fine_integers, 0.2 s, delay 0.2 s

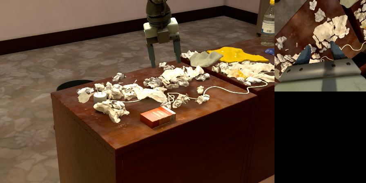R 335 -873 524, 11 -18 -98, 1 -98 18, 66. Camera -736 -714 927, 90 -6 -43, -7 -100 0
33536,-87258,52407,29562,261,1580,6634

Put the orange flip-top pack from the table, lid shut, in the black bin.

26657,-85568,53146,28468,-3793,3030,6634
